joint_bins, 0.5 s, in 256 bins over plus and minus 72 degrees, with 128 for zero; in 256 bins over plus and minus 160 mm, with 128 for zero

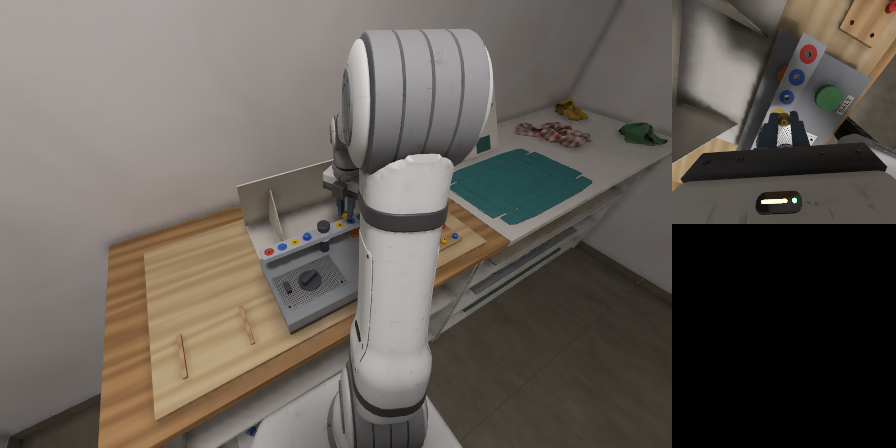R joints 24 10 113 0 56 36, 464 -176 184, 1 -1 -100, -86 -50 0, 17. Torso joints 504. Base. Camera -4 111 660, 64 -35 -69, -48 -88 0

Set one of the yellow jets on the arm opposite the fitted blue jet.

125 128 128 128 128 131 19 128 128 128 128
